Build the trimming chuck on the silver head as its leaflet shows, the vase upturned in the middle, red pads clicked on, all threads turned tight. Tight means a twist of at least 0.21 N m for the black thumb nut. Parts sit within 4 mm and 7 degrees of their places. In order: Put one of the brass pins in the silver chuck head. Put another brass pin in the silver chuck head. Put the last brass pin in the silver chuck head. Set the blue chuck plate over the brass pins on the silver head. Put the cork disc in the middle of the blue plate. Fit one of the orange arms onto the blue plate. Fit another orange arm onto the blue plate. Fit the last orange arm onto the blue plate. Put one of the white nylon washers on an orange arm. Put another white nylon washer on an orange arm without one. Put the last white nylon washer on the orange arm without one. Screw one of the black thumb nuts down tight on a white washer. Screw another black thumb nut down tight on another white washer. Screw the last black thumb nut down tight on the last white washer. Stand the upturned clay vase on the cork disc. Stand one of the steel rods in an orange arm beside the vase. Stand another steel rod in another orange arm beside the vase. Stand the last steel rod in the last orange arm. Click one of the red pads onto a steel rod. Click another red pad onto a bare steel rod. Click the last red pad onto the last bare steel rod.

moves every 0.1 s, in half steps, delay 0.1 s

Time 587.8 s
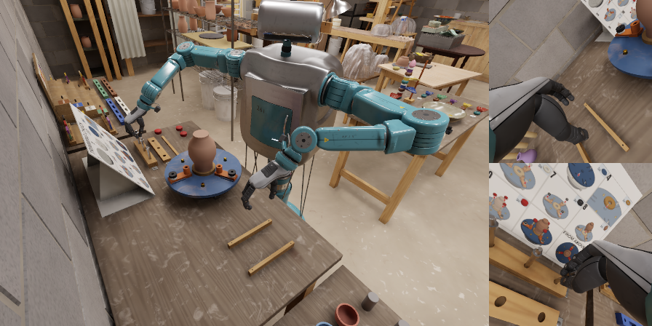C538 R374659504500600500410500456000t515537624i524551625m506554625e429584574 L512634378500600501590500544064t515493624i524414626m506414626e607574381

R500462500i499496499 L538494468
R502442499 L554492455498502501500
R505424496500502500500 L557496453
R510414490500504500500 L551502458
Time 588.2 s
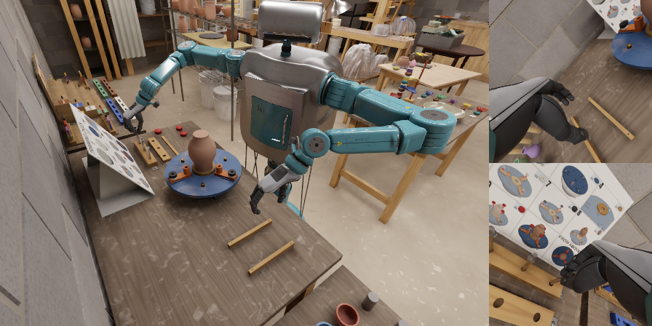C538 R374650504500600500410500456000t516537624i524550626m507555625e431582577 L521633371500600500590500544064t515493624i524414626m506414626e617576385

R523418477502510499500 L532508472
R536430462502518499500 L517510486
R551448445500526500500 L506506495
R564460432500530500500
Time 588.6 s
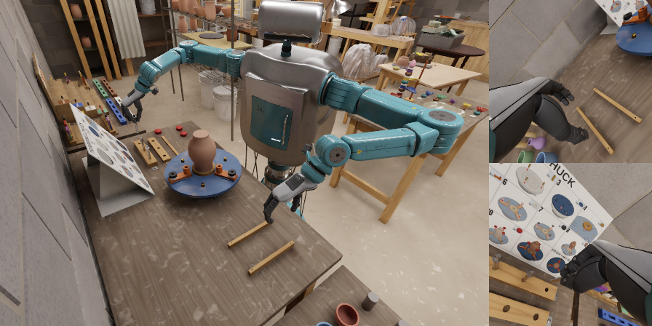C538 R380634498500600500406500465000t516537624i524550626m507555625e429581574 L527634366500600500590500544064t515493624i524414626m506414626e621578387

R570466427500534500500
R573468425500536500500e455492411
R573468425500536500500e457484394
R573468425502534499500e463480384
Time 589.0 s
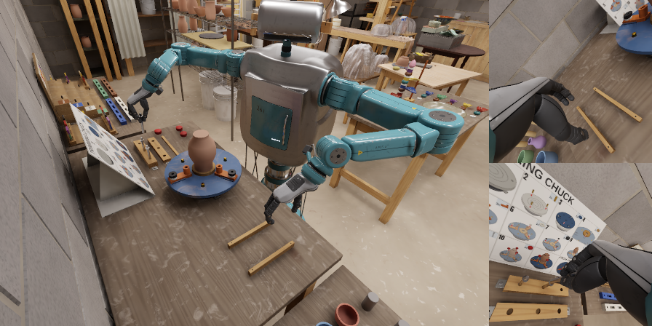C538 R394626483500600500401499489000t516537624i524550626m507555625e420580557 L527634365500600500590500544064t515493624i524414626m506414626e621577387

R575474423502534499500 L500502500
R573478422502536499500e482478367
R573486422500536500500e494462370
R576494422500536500500e510446367
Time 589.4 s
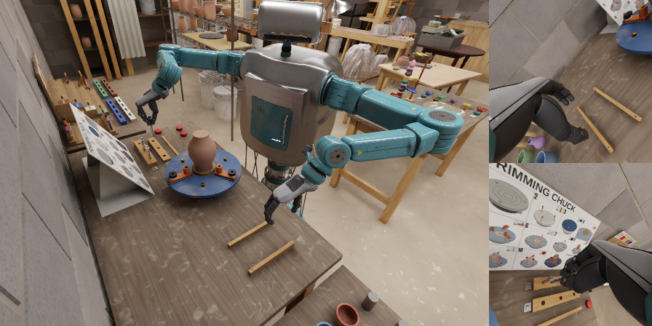C538 R410621467500600500401500515000t516537624i524550626m507555625e416574530 L527634365500600500590500544064t515493624i524414626m506414626e621578387

R576502422502536499500e524444369
R576504422500536500500e536450375
R576508422500536500500e550454376
R576508422500538500500e563454382
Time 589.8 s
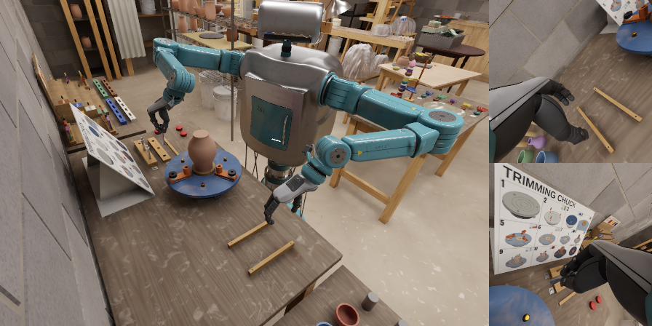C538 R426622450500600501408499540000t516537624i524550626m507555625e424564503 L527634365500600500590500544064t515493624i524414626m506414626e621578387

R575510423499536498500e576458392
R571510429499534498500e580464404
R559514439500528500500e573480422
R544514453498522501500e555500441
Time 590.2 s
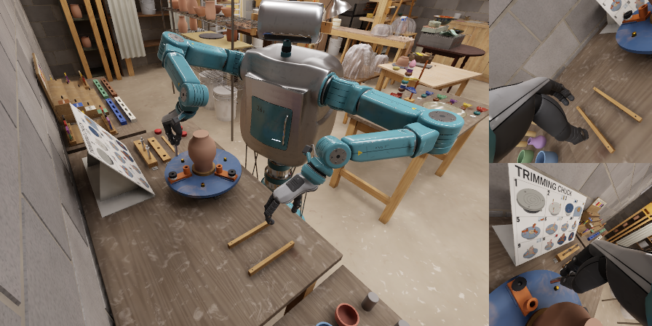C538 R441624435500600501422500563000t516537624i524550626m507555625e440556481 L527634365500600500590500544064t515493624i524414626m506414626e621577387

R525514473
R510510490499504498500
R503504498499502498500
R503504498
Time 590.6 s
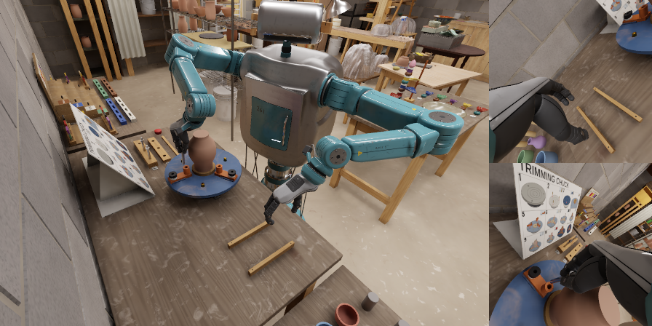C538 R446626430500600500427500569000t516537624i524550626m507555625e443558477 L527634365500600500590500544064t515493624i524414626m506414626e621578387

hold
R502502499
hold
R500500500
hold
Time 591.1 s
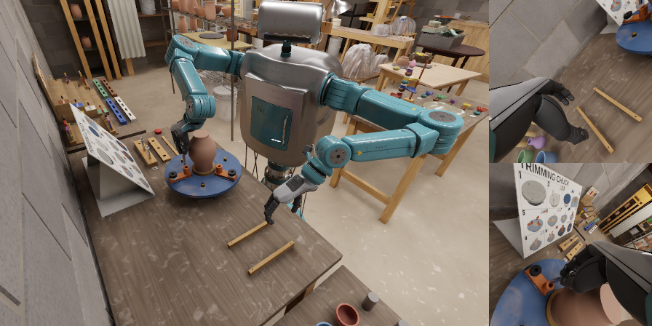C538 R446627429500600500427500569000t516537624i524550626m507555625e444559477 L527635365500600500590500544064t515493624i524414626m506414626e621578387

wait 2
R503502500
R504504502
R507506502
R505508503
R505510503
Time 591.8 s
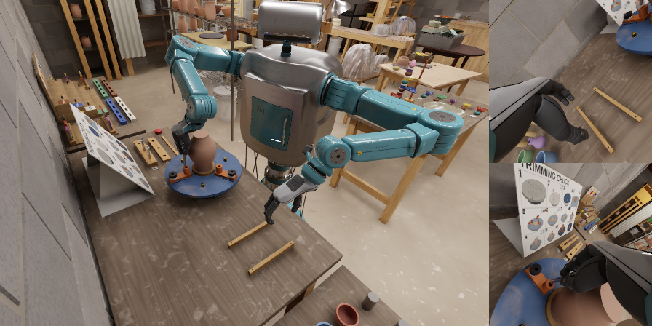C538 R447628430500600500427500569000t516537624i524550626m507555625e444559477 L527634365500600500590500544064t515493624i524414626m506414626e621578387

R502510503
R501510502
R500512500
R497512500
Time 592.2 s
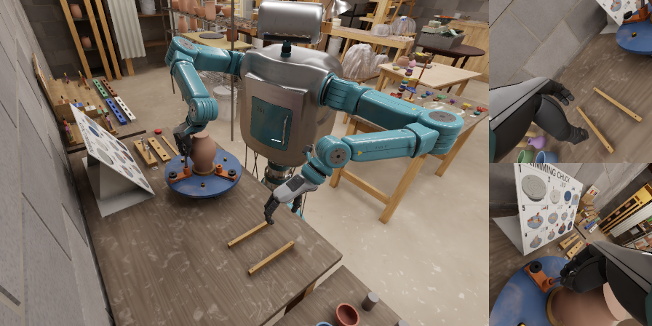C538 R448630430500600500427500569000t516537624i524550626m507555625e443561476 L527634365500600500590500544064t515493624i524414626m506414626e621578387

R496510498
R496508498
R497510500
R497510500
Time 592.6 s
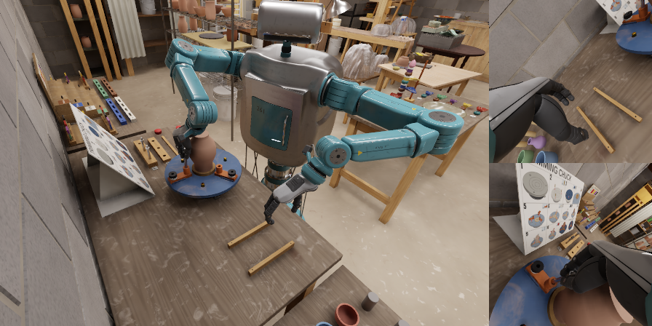C538 R447632430500600500427500569000t516537624i524550626m507555625e443562476 L527634365500600500590500544064t515493624i524414626m506414626e621578387

R497512500
R497512500
R498512501
R500510500
